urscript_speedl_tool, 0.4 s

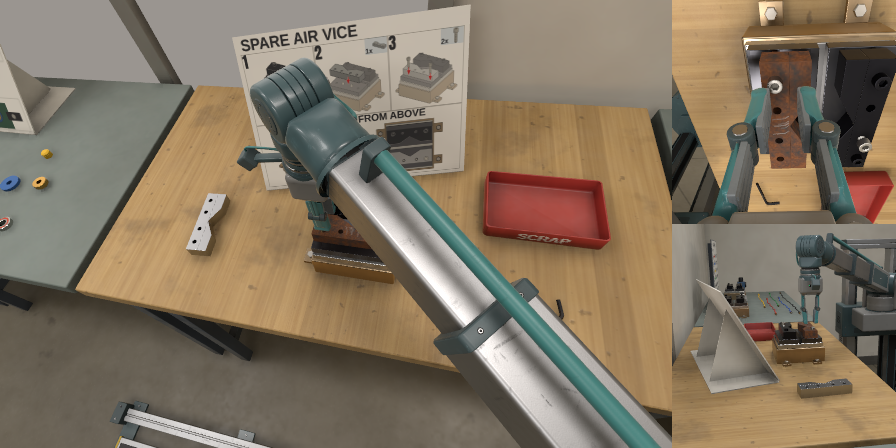R -82 498 329, 0 100 0, 22 0 98, 21. Base. Camera 638, -11 84 52, 99 12 0

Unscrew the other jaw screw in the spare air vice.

speedl(in_tool([0.006, -0.010, 0.040, 0.00, 0.00, 0.37]), a=5)
rq_move(200)
set_base([0.000, 0.000, 0.000])
